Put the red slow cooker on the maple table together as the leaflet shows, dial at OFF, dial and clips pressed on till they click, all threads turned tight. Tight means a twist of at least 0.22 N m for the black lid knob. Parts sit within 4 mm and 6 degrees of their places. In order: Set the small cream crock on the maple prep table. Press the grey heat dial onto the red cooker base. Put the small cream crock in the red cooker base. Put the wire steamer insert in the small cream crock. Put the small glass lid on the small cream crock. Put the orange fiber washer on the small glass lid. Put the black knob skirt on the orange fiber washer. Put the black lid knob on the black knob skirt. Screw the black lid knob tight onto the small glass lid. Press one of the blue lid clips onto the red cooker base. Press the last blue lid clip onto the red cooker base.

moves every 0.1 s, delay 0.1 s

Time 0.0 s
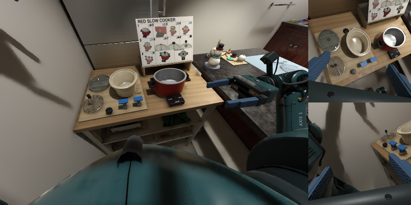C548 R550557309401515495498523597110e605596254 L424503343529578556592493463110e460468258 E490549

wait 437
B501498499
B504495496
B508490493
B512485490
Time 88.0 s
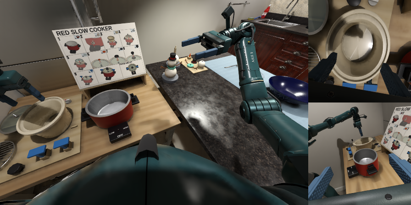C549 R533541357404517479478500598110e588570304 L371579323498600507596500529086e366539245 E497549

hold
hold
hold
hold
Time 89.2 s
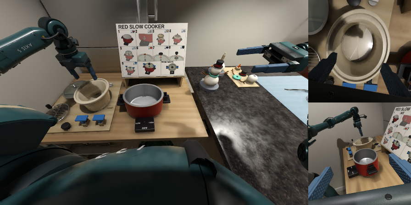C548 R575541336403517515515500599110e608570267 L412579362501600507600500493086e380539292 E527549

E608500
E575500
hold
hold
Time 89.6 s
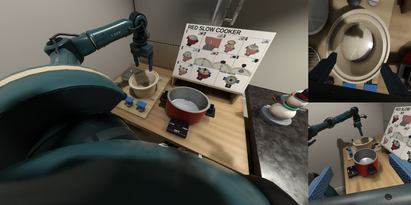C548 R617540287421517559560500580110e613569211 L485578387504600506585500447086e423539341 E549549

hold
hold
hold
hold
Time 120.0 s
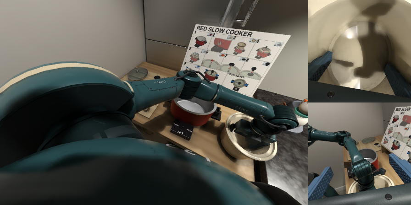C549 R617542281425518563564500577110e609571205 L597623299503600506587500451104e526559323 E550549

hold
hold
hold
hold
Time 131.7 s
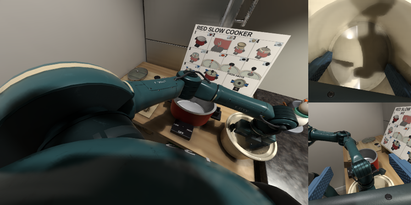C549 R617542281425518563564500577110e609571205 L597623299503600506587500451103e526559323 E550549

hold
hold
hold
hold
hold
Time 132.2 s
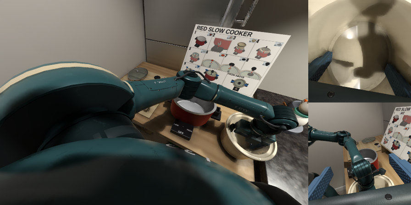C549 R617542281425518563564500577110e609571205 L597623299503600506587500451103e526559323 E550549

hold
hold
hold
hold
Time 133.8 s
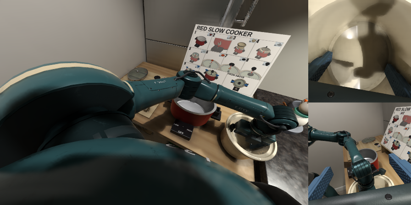C549 R617542281425518563564500577110e609571205 L597623299503600506587500451103e526559323 E550549

hold
hold
hold
hold
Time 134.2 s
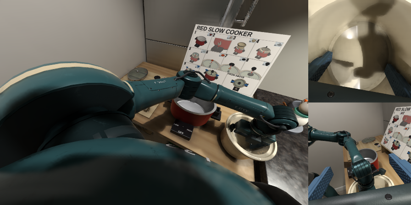C549 R617542281425518563564500577110e609571205 L597623299503600506587500451103e526559323 E550549

hold
hold
hold
hold
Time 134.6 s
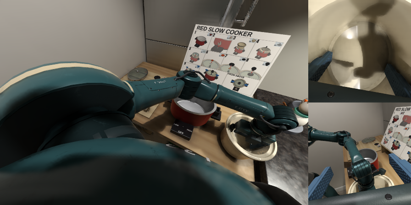C549 R617542281425518563564500577110e609571205 L597623299503600506587500451103e526559323 E550549

hold
hold
hold
hold
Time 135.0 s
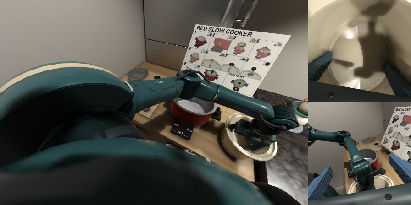C549 R617542281425518563564500577110e609571205 L597623299503600506587500451103e526559323 E550549

hold
hold
hold
hold
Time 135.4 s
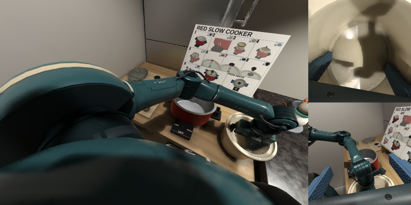C549 R617542281425518563564500577110e609571205 L597623299503600506587500451103e526559323 E550549

hold
hold
hold
hold
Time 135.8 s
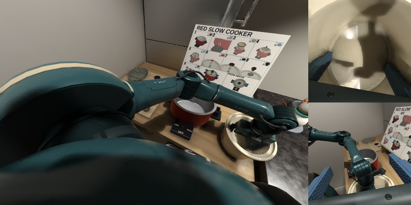C549 R617542281425518563564500577110e609571205 L597623299504600506587500451103e526559323 E550549

hold
hold
hold
hold
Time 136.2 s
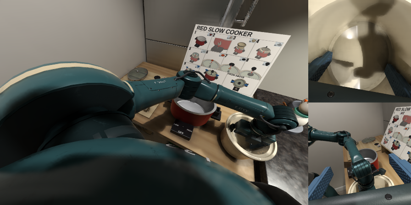C549 R617542281425518563564500577110e609571205 L597623299504600506587500451103e526559323 E550549

hold
hold
hold
hold
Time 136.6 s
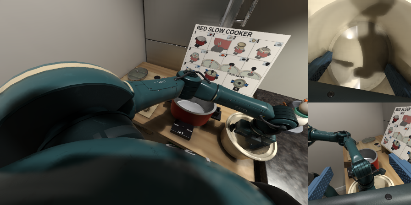C549 R617542281425518563564500577110e609571205 L597623299504600506587500451103e526559323 E550549

hold
hold
hold
hold
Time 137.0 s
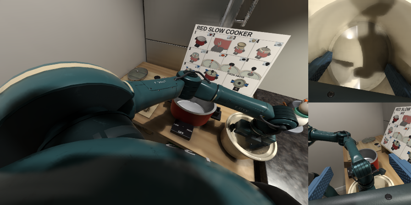C549 R617542281425518563564500577110e609571205 L597623299504600506587500451103e526559323 E550549

hold
hold
L498509500499500500490
L498509500499500500490
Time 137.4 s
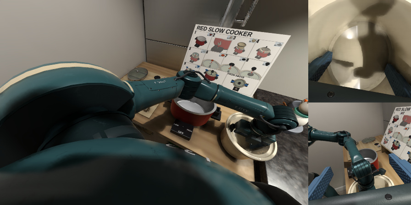C549 R617542281425518563564500577110e609571205 L597623299504600506587500451103e526559323 E550549

L499509499499500500490
L499503500500500500495
hold
hold
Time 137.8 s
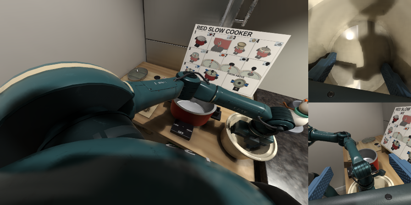C548 R620540280425517563564500576110e611569204 L599623298503600506587500451088e528558322 E550549

L500500500
L500489500
L500473500
L500461500
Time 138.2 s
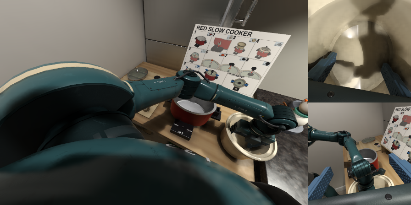C548 R620540280425517563564500576110e611569204 L599617298503600506587500451088e528555323 E550549

L500457501500500500470
L500455501
L499453502
L493455511501504500500
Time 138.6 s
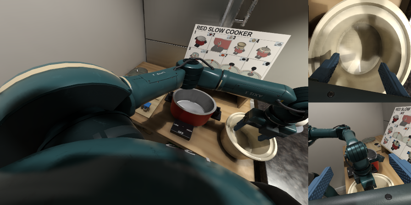C548 R620540280425517563564500576110e611569204 L599598298504600506587500451069e528546326 E550549

L486459522501508500500
L478469533501510499500
L474479539502512499500
L471488543502512498500
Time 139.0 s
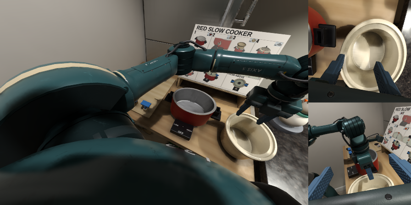C548 R620540280425517563564500576110e611569204 L590584311506600508579500438058e518539337 E550549

L471494543501512498500
L471499543501512499500
L470500544501512499500
L470500544501512498500
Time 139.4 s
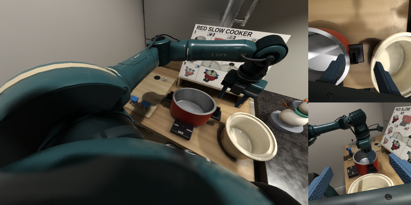C548 R620540280425517563564500576110e611569204 L577582330511599508566499425058e500539348 E550549

L470500544501512498500
L470501544501512498500
L471501543501512498500
L471500544502512498500
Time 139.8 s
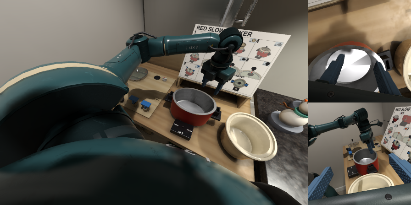C548 R620540280425517563564500576110e611569204 L564582349516599507551498414058e482540354 E550549

L470499544502512498500
L470500544501512498500
L471501543501512498500
L471501544502512498500
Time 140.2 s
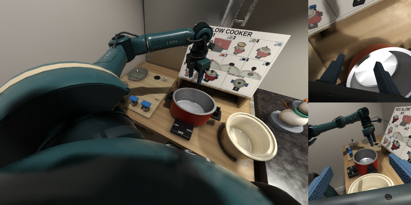C548 R620540280425517563564500576110e611569204 L551582368520598506535498406058e466541355 E550549

L470501544502512498500
L471506543501512498500
L471511542501513498500
L472517541501513497500
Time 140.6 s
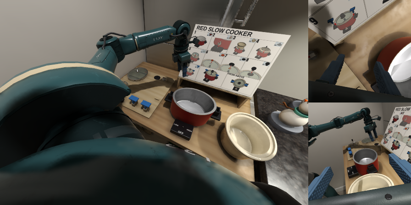C548 R620540280425517563564500576110e611569204 L538585387524597503517499401058e457542354 E550549

L473522539501513497500
L474527537500512497500
L477530535500512498500
L477532534501512498500
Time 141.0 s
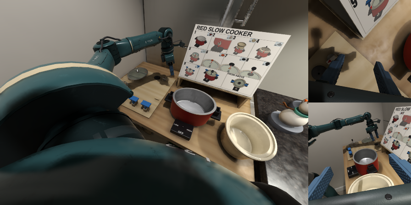C548 R620540280425518563564500576110e611569204 L526596403529596498498499400058e455545354 E550549

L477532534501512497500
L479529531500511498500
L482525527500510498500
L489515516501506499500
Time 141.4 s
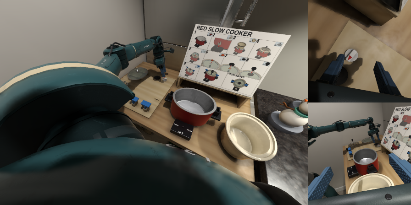C548 R620540280425518563564500576110e611569204 L517609417532595493482499402058e465550354 E550549

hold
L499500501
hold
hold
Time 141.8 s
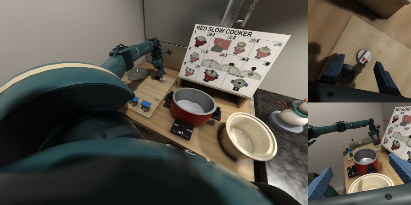C548 R620540280425518563564500576110e611569204 L516610418532595493480500402058e467550354 E550549

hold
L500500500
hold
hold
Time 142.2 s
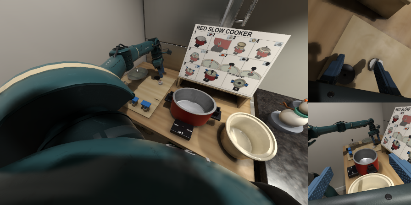C548 R620540280425517563564500576110e611569204 L516610418532595493480500402058e467550354 E550549

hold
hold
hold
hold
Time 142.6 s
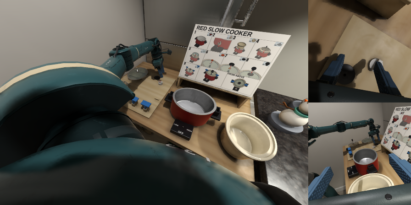C548 R620540280425517563564500576110e611569204 L516610418532595493480500402058e467550354 E550549

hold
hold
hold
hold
